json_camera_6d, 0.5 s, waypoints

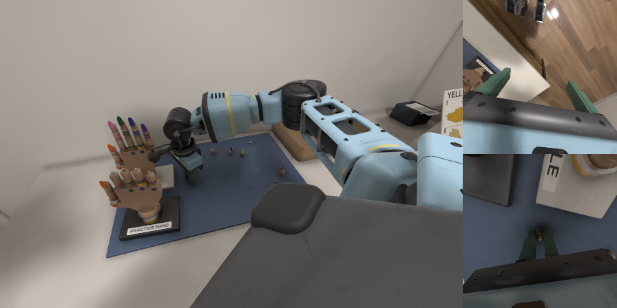R -135 83 622, 0 77 64, -66 -48 58, 15. L -263 161 2, 0 76 65, -61 51 -61, 110. Base. Head -52 40. Camera 491, 0 -76 -64
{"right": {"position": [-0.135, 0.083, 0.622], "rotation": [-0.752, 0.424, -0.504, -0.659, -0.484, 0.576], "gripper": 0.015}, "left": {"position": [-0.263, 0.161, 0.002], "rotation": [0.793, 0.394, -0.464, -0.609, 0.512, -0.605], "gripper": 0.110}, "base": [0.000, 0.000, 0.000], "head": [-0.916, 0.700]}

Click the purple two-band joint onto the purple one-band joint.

{"right": {"position": [-0.139, 0.057, 0.586], "rotation": [-0.798, 0.389, -0.461, -0.603, -0.513, 0.611], "gripper": 0.000}, "left": {"position": [-0.263, 0.161, 0.002], "rotation": [0.793, 0.394, -0.464, -0.609, 0.512, -0.605], "gripper": 0.110}, "base": [0.000, 0.000, 0.000], "head": [-0.916, 0.700]}
